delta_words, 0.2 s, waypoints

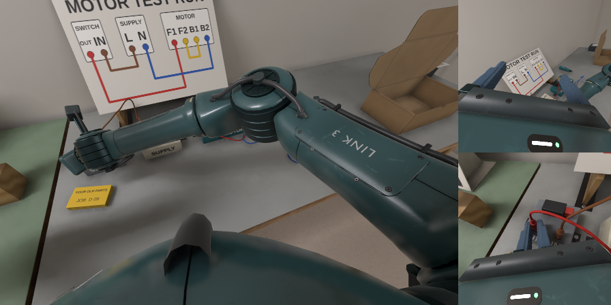R -369 384 337, -65 59 48, 59 0 80, 11. L -301 -14 205, 36 7 93, 83 43 -35, 110. Base. Head -9 49. Camera 446, 0 75 66, 100 0 0

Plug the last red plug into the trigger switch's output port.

R right 1 up 2 tipaway 0 close 11 L right 0 B500500500
